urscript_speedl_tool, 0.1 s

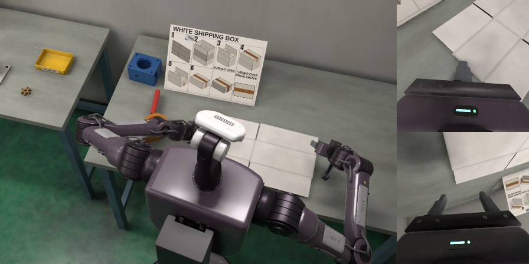R 527 1498 911, -4 74 67, -94 -26 23, 80. L 91 1621 1028, 66 68 30, 42 -1 -91, 0. Base. Camera 1639, 2 84 55, 100 -3 0

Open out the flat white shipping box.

speedl(in_tool([0.000, 0.000, 0.000, 0.00, 0.00, 0.00]), a=5) # right
rq_move(70) # right
speedl(in_tool([0.028, 0.033, 0.040, -0.36, 0.35, 0.29]), a=5) # left
rq_move(254) # left
set_base([0.000, 0.000, 0.00])
